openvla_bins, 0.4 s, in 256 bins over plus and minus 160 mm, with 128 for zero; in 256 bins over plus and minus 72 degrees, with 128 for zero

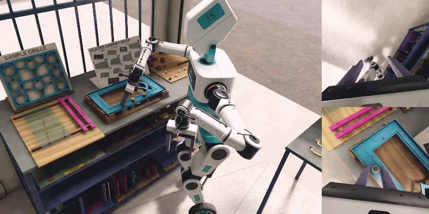R -235 -36 1715, -42 66 62, 13 -63 76, 39. L 86 209 1291, -4 79 61, -96 -19 18, 95. Base. Camera 1123, 4 -79 -61

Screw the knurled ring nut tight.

129 129 125 136 81 84 77 128 128 128 128 128 128 189 128 128 128
